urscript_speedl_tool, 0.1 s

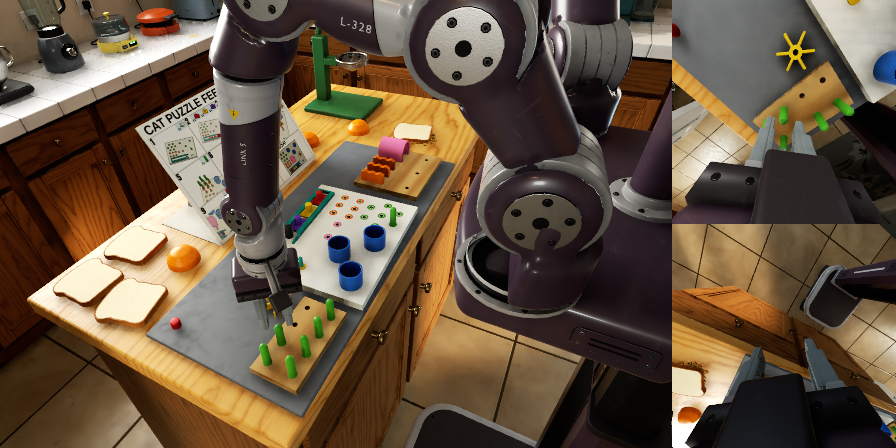R 373 506 913, 0 100 -1, 18 -1 -98, 58. L -128 547 442, -1 100 0, 98 1 19, 27. Base. Camera 640, -4 63 77, 100 6 0

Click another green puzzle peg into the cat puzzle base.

speedl(in_tool([0.000, 0.000, 0.000, 0.00, 0.00, 0.00]), a=5) # right
rq_move(99) # right
speedl(in_tool([0.000, -0.008, 0.047, 0.00, 0.00, 0.00]), a=5) # left
rq_move(182) # left
set_base([0.000, 0.000, 0.00])
